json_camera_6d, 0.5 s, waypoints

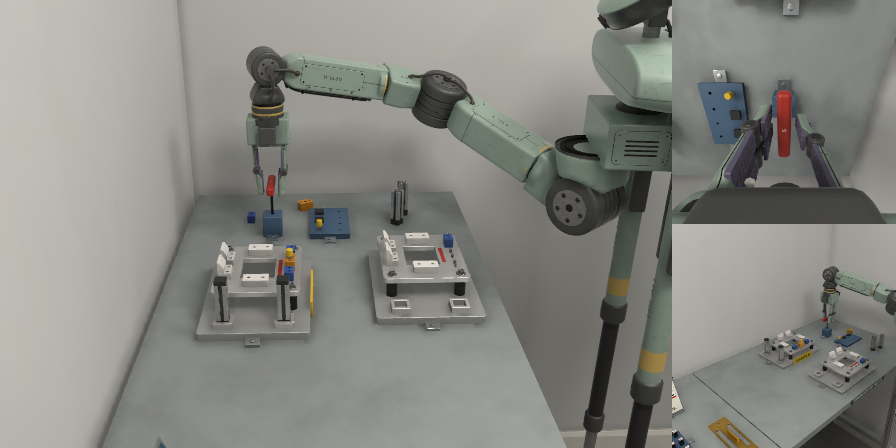R -134 -81 1571, 1 92 40, -100 2 -2, 30. Base. Camera 669, -1 -92 -40
{"arm": {"position": [-0.134, -0.081, 1.571], "rotation": [0.023, 0.403, -0.915, -1.000, 0.018, -0.017], "gripper": 0.030}, "base": [0.000, 0.000, 0.000]}

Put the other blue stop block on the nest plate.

{"arm": {"position": [-0.139, -0.130, 1.577], "rotation": [0.024, 0.402, -0.915, -1.000, 0.017, -0.019], "gripper": 0.030}, "base": [0.000, 0.000, 0.000]}
